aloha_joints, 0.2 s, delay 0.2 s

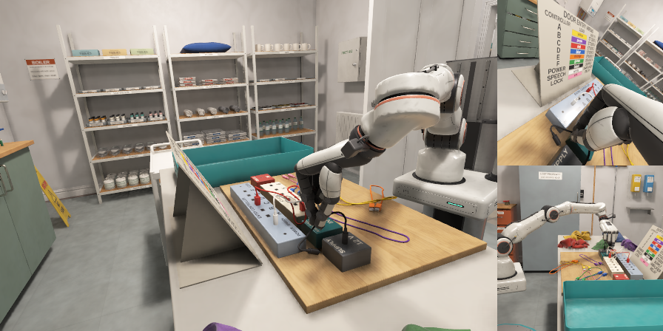R joints -15 57 37 -79 116 64, 799 42 99, 2 -8 -100, 5 -100 8, 0, tips 21 55 178, 24 69 177, 9 62 103, -14 57 92, -30 55 83. Torso joints 390. Base. Camera 1209 407 388, -53 -80 -29, -82 57 -6
[-0.266, 0.999, 0.640, -1.384, 2.025, 1.111, 0.00, 0.021, 0.055, 0.178, 0.024, 0.069, 0.177, 0.009, 0.062, 0.103, -0.014, 0.057, 0.092, -0.030, 0.055, 0.083, 0.390, 0.000, 0.000, 0.000]

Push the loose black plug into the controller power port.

[-0.267, 1.002, 0.618, -1.398, 2.047, 1.086, 0.00, 0.023, 0.081, 0.169, 0.028, 0.050, 0.169, 0.009, 0.061, 0.096, -0.014, 0.057, 0.085, -0.029, 0.056, 0.077, 0.390, 0.000, 0.000, 0.000]
